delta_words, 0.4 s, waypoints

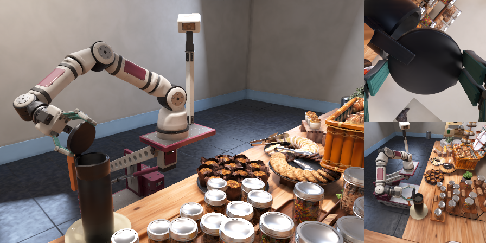R -295 283 774, 82 23 -52, 49 -76 43, 93. Camera 608, 0 30 95, 100 1 0

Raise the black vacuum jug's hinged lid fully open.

R up 2 tipright 1 open 13
